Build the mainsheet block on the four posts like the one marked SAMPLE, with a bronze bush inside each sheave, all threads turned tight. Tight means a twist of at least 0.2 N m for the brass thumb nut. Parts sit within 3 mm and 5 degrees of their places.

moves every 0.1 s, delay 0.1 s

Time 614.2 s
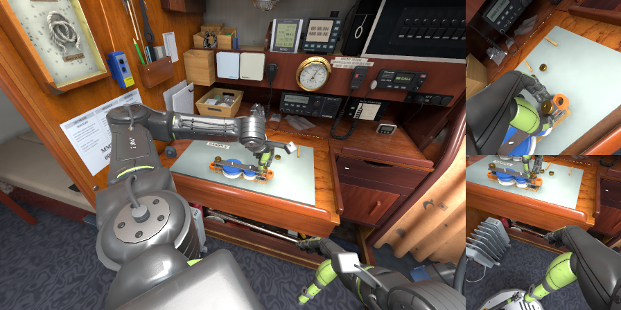C539 R540615292449586505529511595096t515488623i521606624m504606625r487607622l472604602e558626212 L530613373501600500468500405027t515474624i524432625m506433625r490460566l479461559e447556350 E559538

L500499500500452501500t500496500i500504500m500504500
L499500499500475501500t500498500i500501500m500501500
L499500499500509501500t501492498i500503499m500503499r500500498l500500499
L499500499500536501500t502486496i499506498m500506497r500500497l501500497
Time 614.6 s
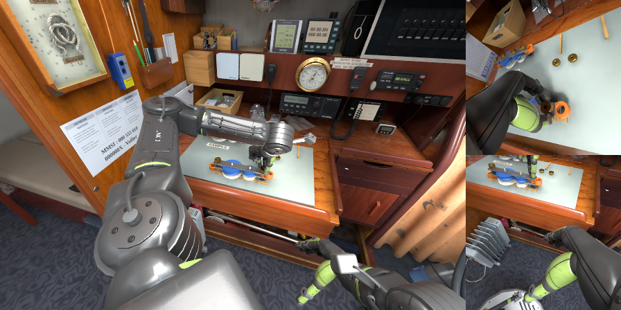C539 R539615292449586505529511595096t515488623i521606624m504606625r487607622l472604602e558626212 L529613373500600500517500401021t515472625i524436625m506436625r490460566l479461559e456554353 E559538

L499499499500549500500t501484495i499507498m500507497
L499499499500552500500t500484495i499508498m500508497r500500497l501499497
L499499499500550500500t499485495r500500497l501499497
L499499500500546500500
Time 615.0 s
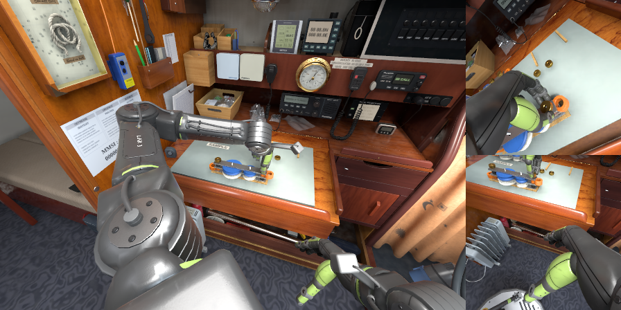C539 R540615292449586505529511595096t515488623i521606624m504606625r487607622l472604602e558626212 L530613373499600500443500418017t517469624i524438625m506437625r490460562l479460555e439557346 E559538

L500499500500542500500r500500497l500500498
L500498500500538499500t498486496l500500498
L500498500500535499500
L500498500500534499500r500499498l500499498
